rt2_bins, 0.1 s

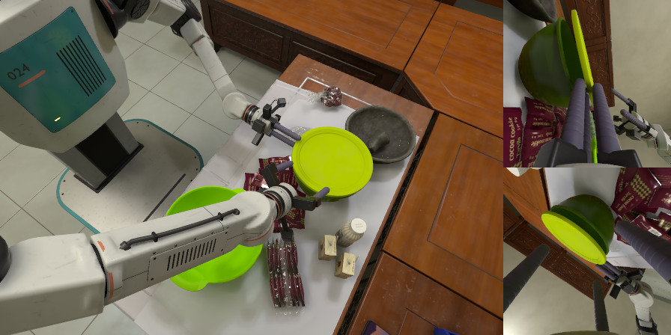R 636 166 188, 15 76 -63, -8 -63 -77, 116. L 549 320 137, 100 -7 3, -3 1 100, 15. Camera 692 -148 847, -26 39 -88, 84 55 -1

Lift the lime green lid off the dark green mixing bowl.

0 128 128 128 128 128 128 0 128 128 130 128 128 128 255
